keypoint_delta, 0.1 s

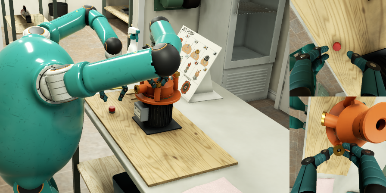R 69 582 1400, 1 98 18, 73 -13 67, 19, tips 0 -17 144, 12 19 146, -12 18 146. L -112 729 1570, -1 100 1, 100 1 -1, 46, tips 0 32 145, 12 -31 147, -12 -31 147. Base. Camera 813, 2 42 91, 100 -4 0

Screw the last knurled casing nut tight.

R500500501507496518494503482t500530484i500475488m500475489 L500500500504500500495500500t500500500i500499500m500500500 B500500500
